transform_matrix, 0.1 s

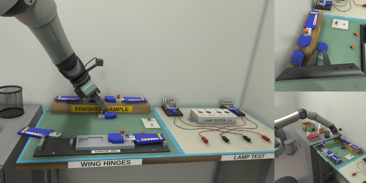R 734 -296 50, 18 -58 -80, -96 -29 0, 15. Base. Camera -27 -258 356, 93 -21 -30, -19 -98 9
matrix: 0.232 -0.956 0.178 0.734 -0.761 -0.293 -0.579 -0.296 0.606 -0.001 -0.795 0.050; gripper: 0.015
base: 0.000 0.000 0.000

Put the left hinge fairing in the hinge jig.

matrix: 0.232 -0.956 0.178 0.734 -0.761 -0.292 -0.579 -0.297 0.606 -0.001 -0.796 0.047
